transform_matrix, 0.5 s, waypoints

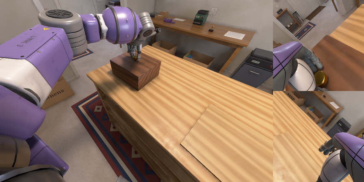R 345 -340 290, 0 0 -100, 100 0 0, 96, tips 15 -12 123, 21 106 124, 4 106 125, -13 107 122. L 662 336 139, 1 0 -100, -48 -88 0, 47, tips 15 -16 125, 24 -77 126, 7 -78 125, -10 -40 66. Base. Head 30 48. Camera 165 40 459, 58 34 -74, 50 -87 0
right matrix: 0.000 1.000 0.000 0.345 1.000 0.000 0.001 -0.340 0.001 0.000 -1.000 0.290; gripper: 0.096; thumb: 0.015 -0.012 0.123; index: 0.021 0.106 0.124; middle: 0.004 0.106 0.125; ring: -0.013 0.107 0.122
left matrix: 0.879 -0.477 0.006 0.662 -0.477 -0.879 0.001 0.336 0.005 -0.003 -1.000 0.139; gripper: 0.047; thumb: 0.015 -0.016 0.125; index: 0.024 -0.077 0.126; middle: 0.007 -0.078 0.125; ring: -0.010 -0.040 0.066
base: 0.000 0.000 0.000
head: 0.525 0.837

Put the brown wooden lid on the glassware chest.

left matrix: 0.785 -0.620 0.002 0.626 -0.620 -0.785 0.003 0.342 0.000 -0.004 -1.000 0.213
